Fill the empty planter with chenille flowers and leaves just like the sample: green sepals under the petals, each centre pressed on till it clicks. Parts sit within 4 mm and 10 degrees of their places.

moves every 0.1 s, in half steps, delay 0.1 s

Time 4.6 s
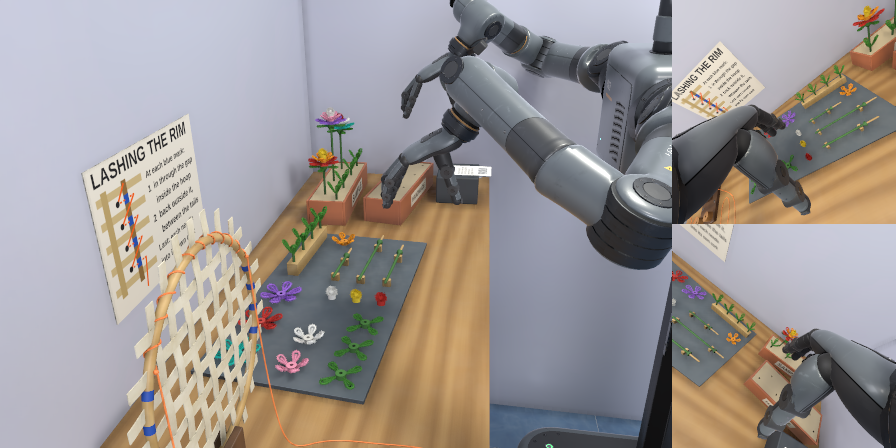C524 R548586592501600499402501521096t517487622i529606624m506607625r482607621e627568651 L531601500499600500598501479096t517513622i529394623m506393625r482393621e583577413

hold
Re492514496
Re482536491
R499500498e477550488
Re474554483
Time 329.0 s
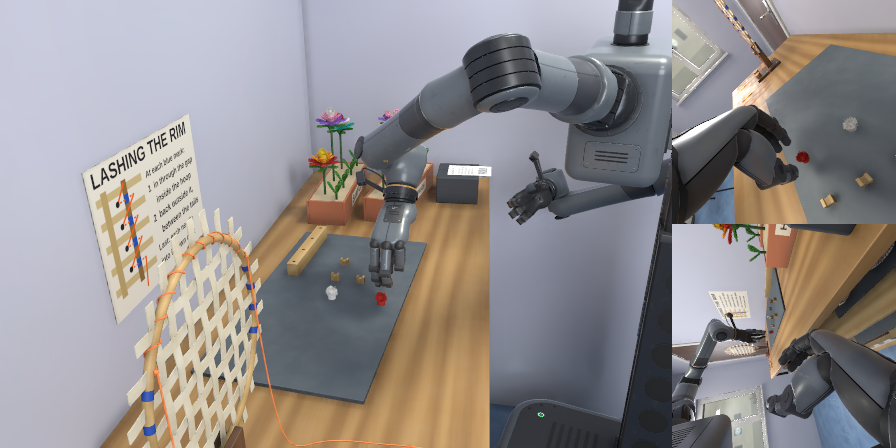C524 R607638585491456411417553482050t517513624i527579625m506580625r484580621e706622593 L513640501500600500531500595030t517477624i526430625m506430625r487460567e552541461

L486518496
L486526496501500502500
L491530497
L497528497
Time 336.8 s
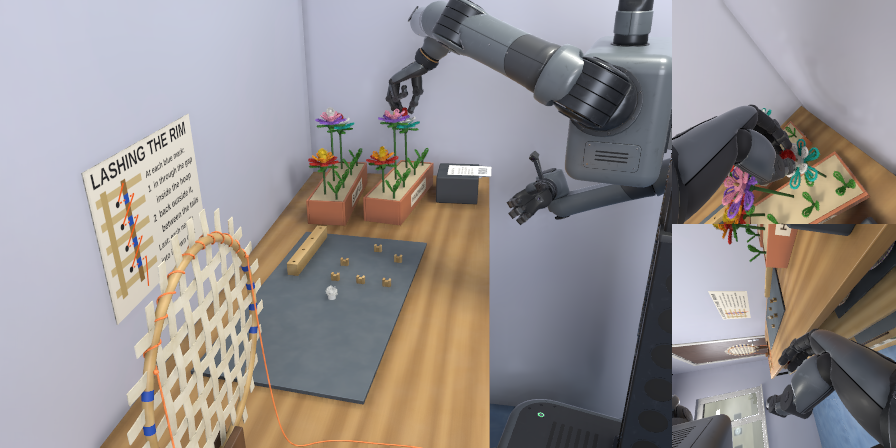C524 R607638585491456411417553482050t517513624i527579625m506580625r484580621e706622593 L539599658499600500592501460013t516467623i525437624m506438624r486457556e556537559

L499502498
L500504500
L500504500
L500504500
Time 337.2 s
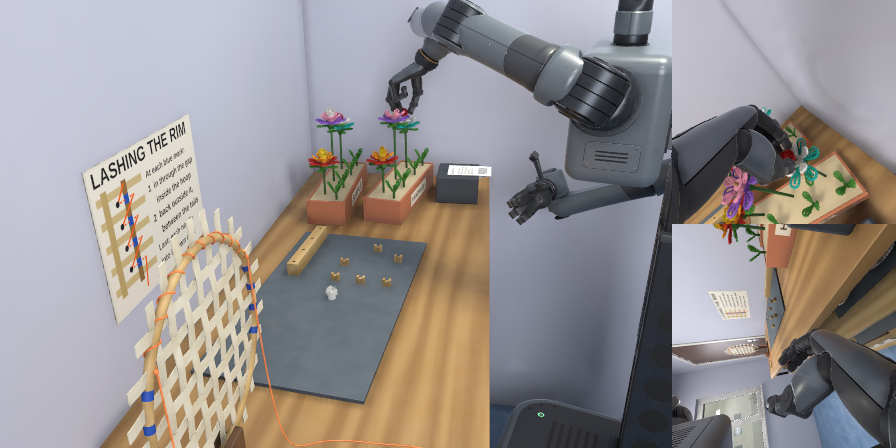C524 R607638585491456411417553482050t517513624i527579625m506580625r484580621e706622593 L539599658499600500592501460013t516467623i525437624m506438624r486457556e556537559

L500504500
L503504501
L507506502
L507506502
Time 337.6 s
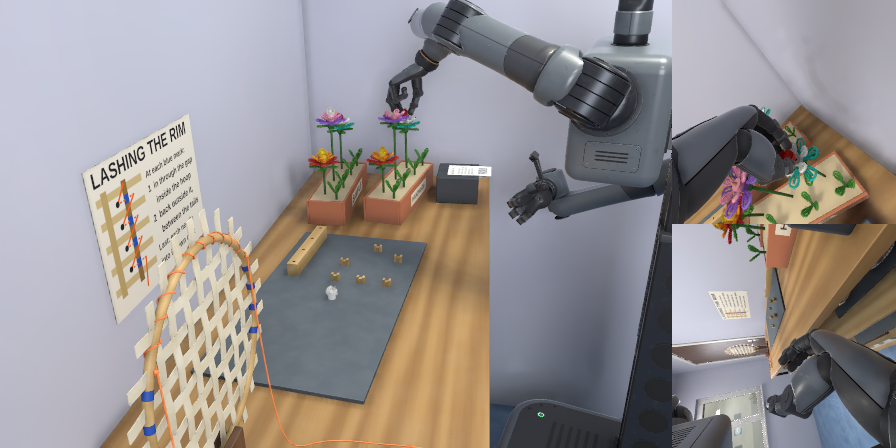C524 R607638585491456411417553482050t517513624i527579625m506580625r484580621e706622593 L540600658499600500592501460013t516467623i525437624m506438624r486457556e556537560

L497500499
hold
hold
hold
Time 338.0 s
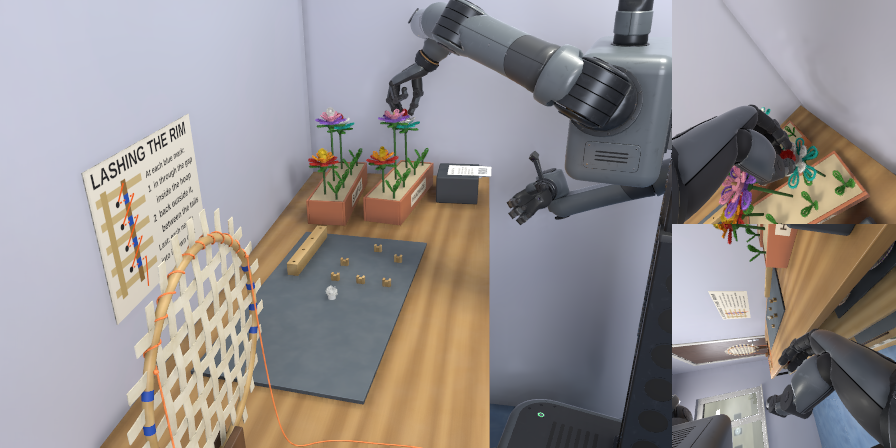C524 R607638585491456411417553482050t517513624i527579625m506580625r484580621e706622593 L539600658499600500592501460013t516467623i525437624m506438624r486457556e556537559

hold
hold
hold
L498498501
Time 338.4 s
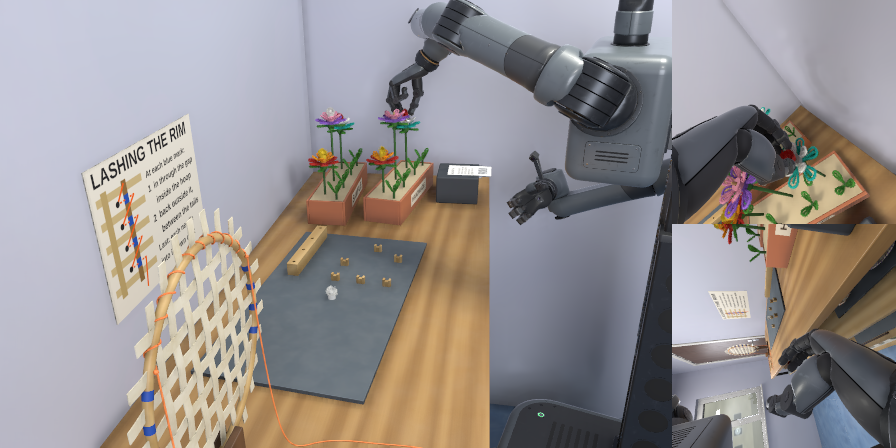C524 R607638585491456411417553482050t517513624i527579625m506580625r484580621e706622593 L540600658499600500592501460013t516467623i525437624m506438624r486457556e556537559

L500494500501500502500
L501494496503500503500
L500498494507500502500
hold
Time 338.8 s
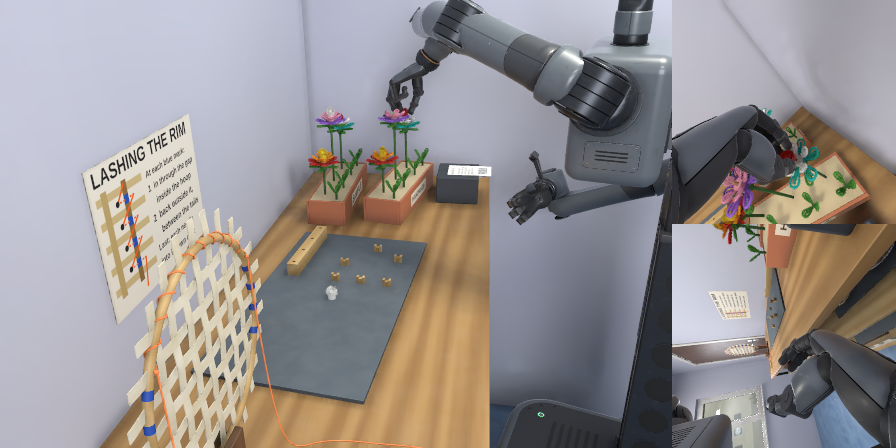C524 R607638585491456411417553482050t517513624i527579625m506580625r484580621e706622593 L539599658497600503592503460013t516467623i525437624m506438624r486457556e555536558

hold
hold
L500500500
hold
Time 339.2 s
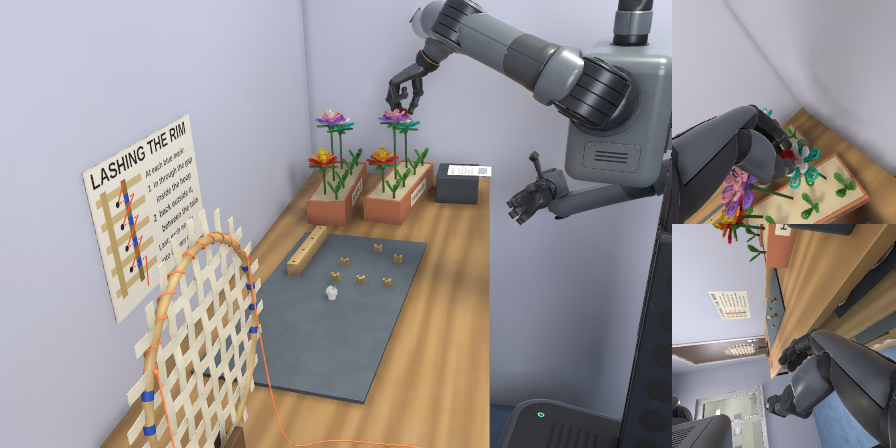C524 R607638585491456411417553482050t517513624i527579625m506580625r484580621e706622593 L539599657498600503592504460013t516467623i525437624m506438624r486457556e555536558

L500500500
L500502500
L500504500
L500504500
L500504500t502486496
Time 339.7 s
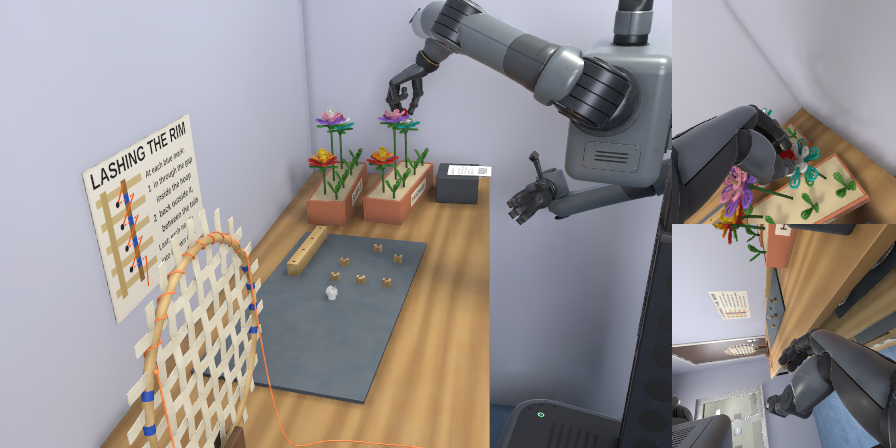C524 R607638585491456411417553482050t517513624i527579625m506580625r484580621e706622593 L539600657498600503592503460013t516467623i525437624m506438624r486457556e555536558

L500504500
L504506501
L500500500
L497502499
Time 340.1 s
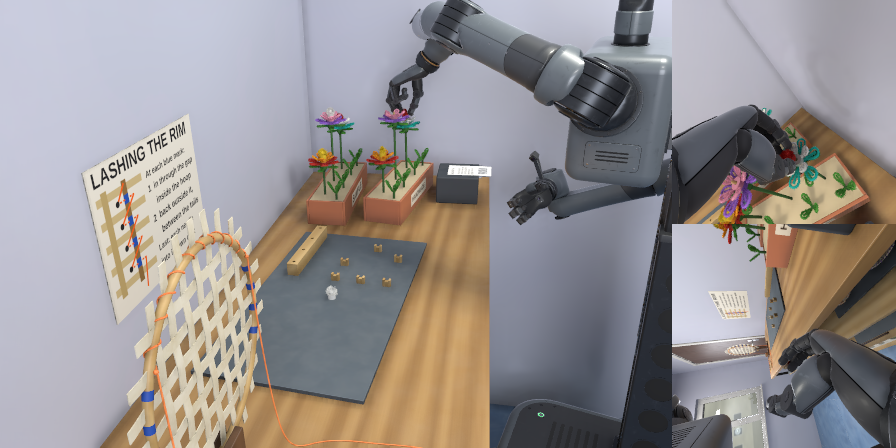C524 R607638585491456411417553482050t517513624i527579625m506580625r484580621e706622593 L540600658498600504592504460013t517467623i525437624m506438624r486457556e555536558

hold
hold
L500502500
hold
hold
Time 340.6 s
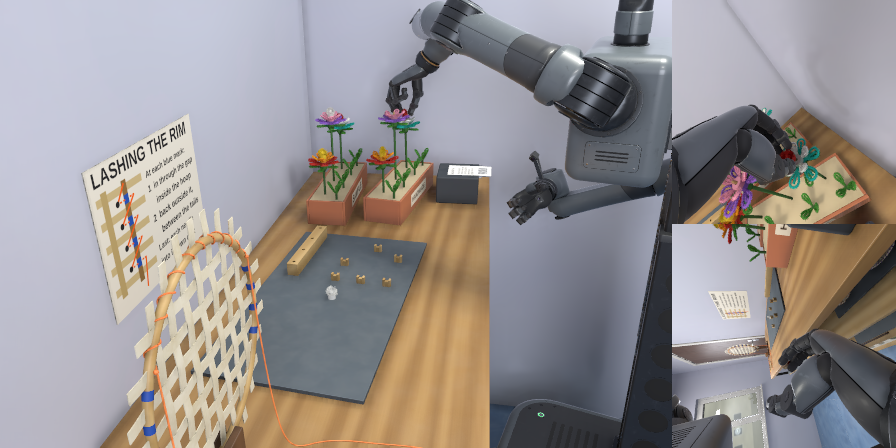C524 R607638585491456411417553482050t517513624i527579625m506580625r484580621e706622593 L539600657498600504592504460013t516467623i525437624m506438624r486457556e555536558

L499500498
L500498500
L499498504497500497500
L501498508
L500500506
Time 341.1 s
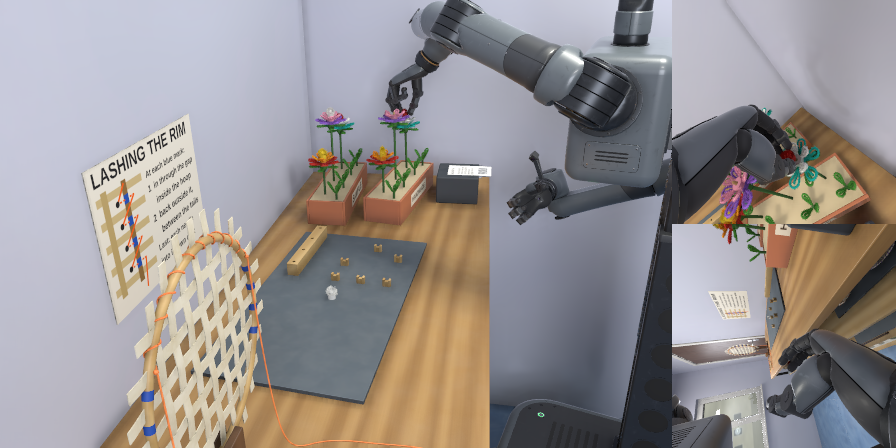C524 R607638585491456411417553482050t517513624i527579625m506580625r484580621e706622593 L539600658499600502592502460013t517467623i525437624m506438624r486457556e555536558

L500500500499500498500
hold
hold
L498500501
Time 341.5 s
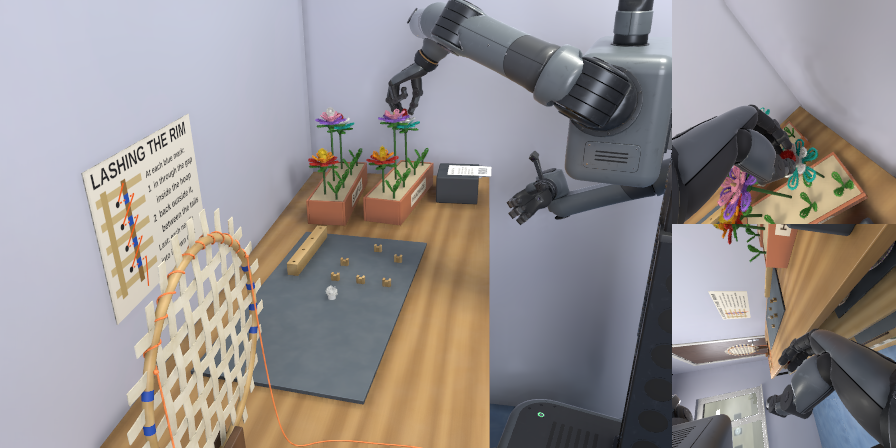C524 R607638585491456411417553482050t517513624i527579625m506580625r484580621e706622593 L539600658500600502592501460013t517467623i525437624m506438624r486457556e555537559

hold
hold
L500502500
L500504500
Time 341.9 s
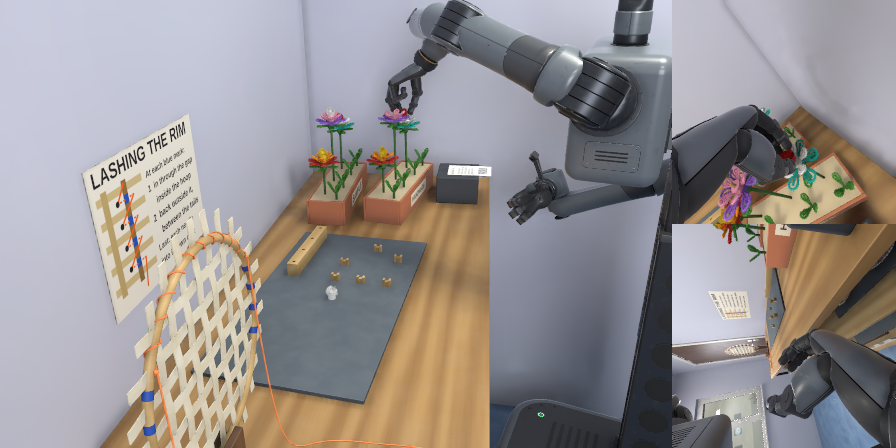C524 R607638585491456411417553482050t517513624i527579625m506580625r484580621e706622593 L539600658500600502592501460013t517467623i525437624m506438624r486457556e555537559

L500504500
L500504500
hold
L503504501
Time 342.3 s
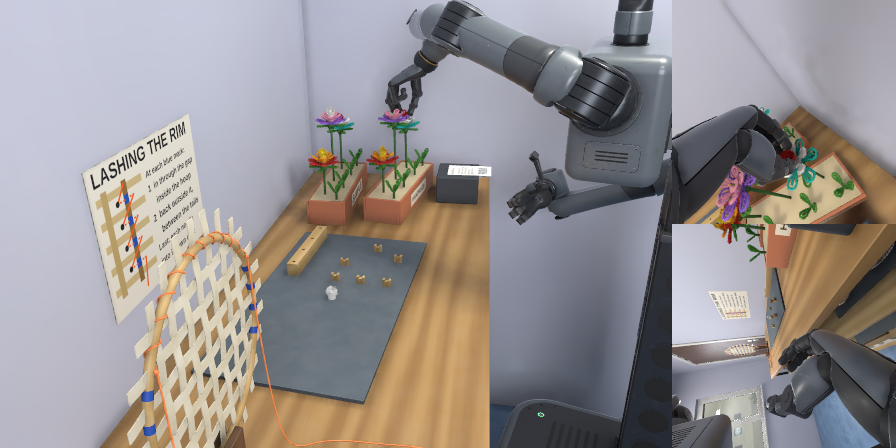C524 R607638585491456411417553482050t517513624i527579625m506580625r484580621e706622593 L539601659500600502592501460013t517467623i525437624m506438624r486457556e555538559

L506504500
L506504500
L506504500
L504504501
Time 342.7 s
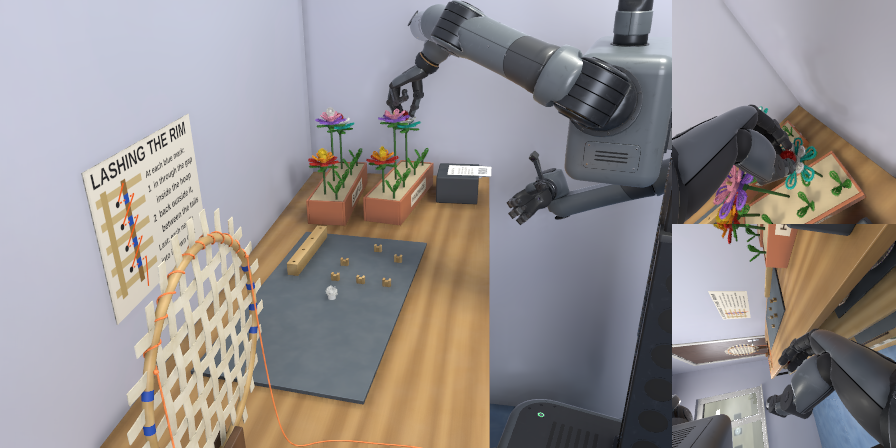C524 R607638585491456411417553482050t517513624i527579625m506580625r484580621e706622593 L540601659500600502592501460013t517467623i525437624m506438624r486457556e556538560

hold
L500504500
hold
L500500500
